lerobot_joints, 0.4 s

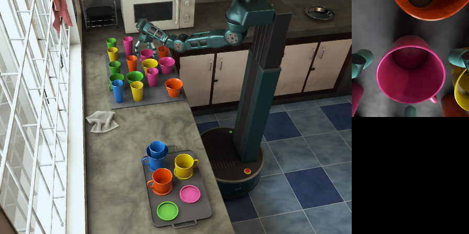R joints 36 59 50 -38 -95 -114, 513 -402 104, -1 1 -100, 35 94 1, 103, tips 0 -59 152, 52 30 152, -51 30 152. Torso joints 598. Base. Camera 717 1535 1375, -15 -71 -69, -98 19 1
{"j1.pos": 36.3, "j2.pos": 59.0, "j3.pos": 49.9, "j4.pos": -38.2, "j5.pos": -95.1, "j6.pos": -114.3, "grip.pos": 69, "thumb_x.pos": 0.0, "thumb_y.pos": -59.3, "thumb_z.pos": 152.2, "index_x.pos": 52.1, "index_y.pos": 30.1, "index_z.pos": 152.0, "middle_x.pos": -51.4, "middle_y.pos": 29.7, "middle_z.pos": 152.3, "t1.pos": 598.3, "forward.pos": 0.0, "left.pos": 0.0, "turn_left.pos": 0.0}

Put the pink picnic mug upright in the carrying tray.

{"j1.pos": 36.3, "j2.pos": 58.3, "j3.pos": 48.7, "j4.pos": -38.1, "j5.pos": -93.5, "j6.pos": -113.1, "grip.pos": 46, "thumb_x.pos": 0.0, "thumb_y.pos": -42.7, "thumb_z.pos": 151.4, "index_x.pos": 34.4, "index_y.pos": 19.8, "index_z.pos": 151.2, "middle_x.pos": -34.5, "middle_y.pos": 19.9, "middle_z.pos": 151.0, "t1.pos": 598.3, "forward.pos": 0.0, "left.pos": 0.0, "turn_left.pos": 0.0}
